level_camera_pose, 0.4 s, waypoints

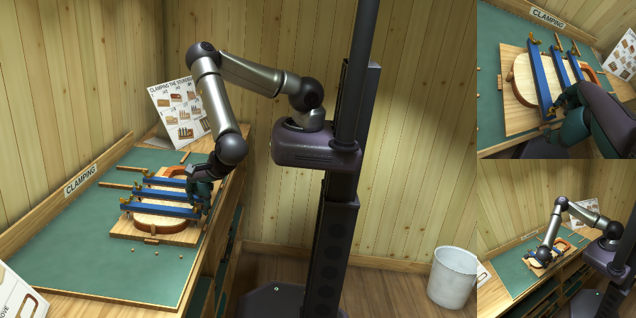R -86 540 883, 0 100 0, -66 0 75, 29, tips 15 16 124, 16 78 126, 7 43 74, -10 41 66, -21 40 59. Base. Camera 647, 2 41 91, 100 -5 0
R479635471500600500434500575029t500500500i500500500m500500500r500500500l500500500 B500500500

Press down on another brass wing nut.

R481635472500600500434500575029i499499499m500501499l499500499
